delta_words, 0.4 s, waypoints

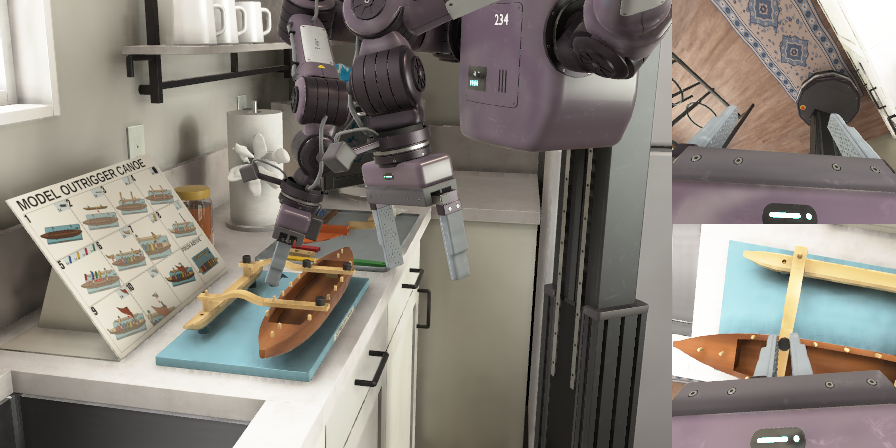R -99 372 1130, -33 95 0, -2 0 100, 14. L 100 254 821, 21 98 -5, -52 16 84, 110. Base. Camera 487, 0 25 97, 100 0 0

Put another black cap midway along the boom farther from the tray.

R down 19 tipaway 0 close 14 L right 0 B500500500
